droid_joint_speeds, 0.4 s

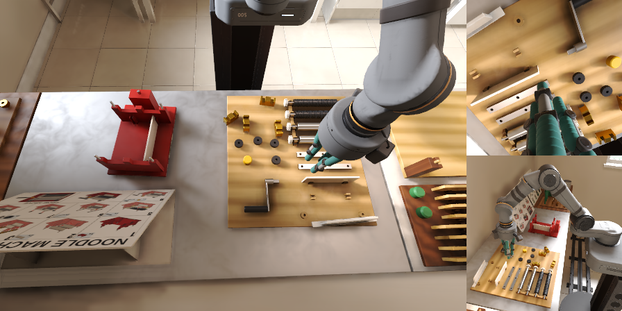R joints -10 -8 36 99 -15 53 -12, 579 146 122, -1 -1 -100, 29 -96 1, 24. Torso joints 768. Base. Camera 765 -77 632, -37 3 -93, 3 100 2

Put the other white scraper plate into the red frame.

[-0.15, -0.11, 0.31, -0.50, -0.06, 0.23, -0.32, 0.82, 0.000, 0.000, 0.000, 0.000]
